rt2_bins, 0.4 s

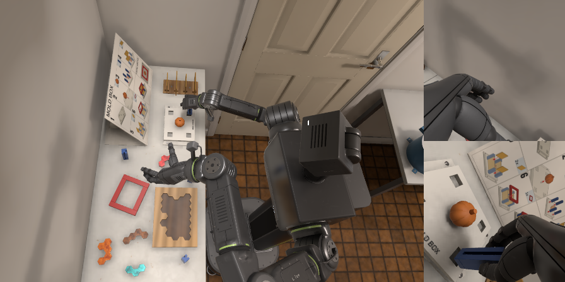R 310 -518 90, -10 -41 -91, 99 -10 -6, 16, tips 14 23 104, 20 52 106, 6 52 105, -9 36 46, -18 35 42. L 478 -92 568, 36 -78 -52, -77 -56 31, 81, tips 13 10 103, 18 -89 104, 3 -90 105, -11 -90 102, -24 -88 86. Base. Camera 487 237 1432, -17 -39 -91, -98 14 13

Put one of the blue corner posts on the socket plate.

0 128 128 120 127 125 136 250 128 128 128 128 128 128 128 128 128 128 128 128 128 128 128 128 128 128 128 128 128 0 128 128 128 128 128 128 128 128 128 128 128 128 128 128 128 128 128 128
